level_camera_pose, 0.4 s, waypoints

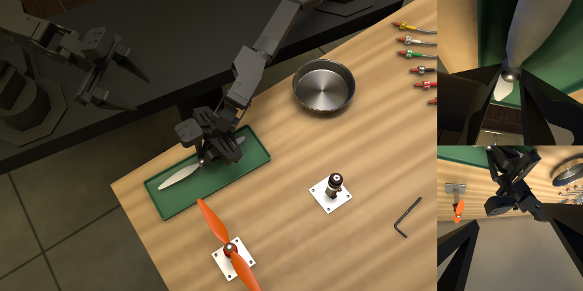R -228 712 469, 73 64 -24, 32 -2 95, 66. L -127 922 412, -46 84 -28, 53 0 -85, 19. Camera 946, -9 90 43, 100 10 0
R443678367573564476532498595066 L468731353454584472553500415019

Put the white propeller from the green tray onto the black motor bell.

R446680366574563476532498595066 L492710353462585464571501430014
